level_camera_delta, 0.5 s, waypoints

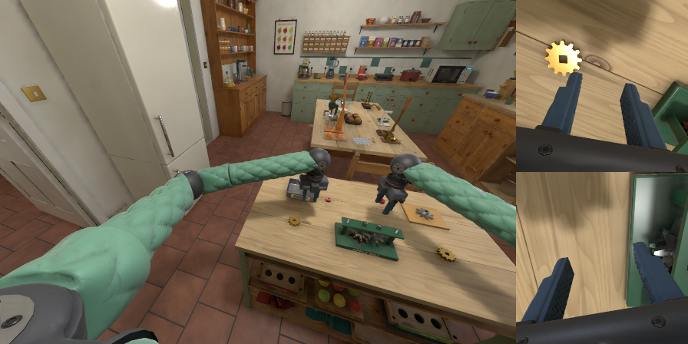R 531 563 527, 1 100 0, -10 1 -100, 58. L 229 563 571, 1 100 1, 100 -1 -9, 38. Base. Camera 1499, 0 59 81, 100 1 0

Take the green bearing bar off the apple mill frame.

R423485416500522501500 L448485458499503501500 B500500500
